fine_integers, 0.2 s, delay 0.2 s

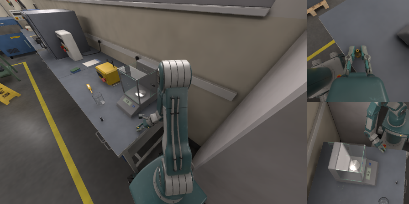R 363 -4 25, 31 76 -57, 92 -38 0, 14. Camera 8 109 664, 57 -39 -72, -56 -83 0
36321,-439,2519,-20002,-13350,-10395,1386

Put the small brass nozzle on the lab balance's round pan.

36358,-530,5268,-20009,-13362,-10408,0
